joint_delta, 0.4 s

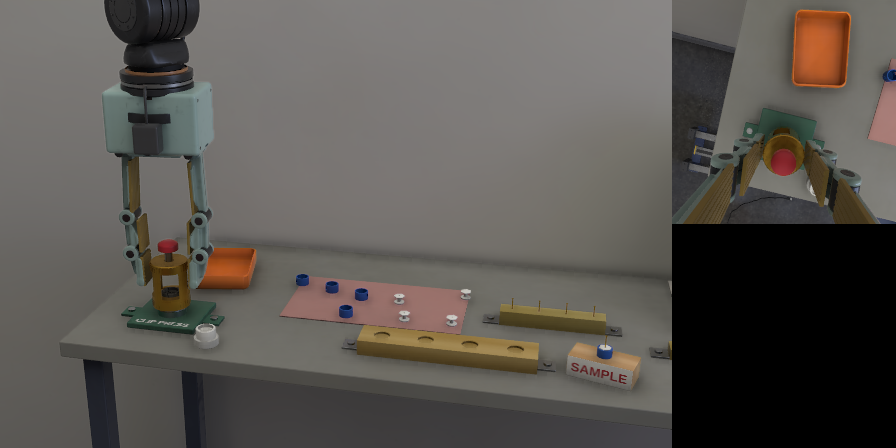R joints 27 53 88 0 39 56, 811 -400 76, 0 0 -100, -99 -11 0, 57. Torso joints 151. Camera 331 643 544, 22 -91 -34, -97 -23 0

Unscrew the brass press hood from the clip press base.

R500500500499500886500
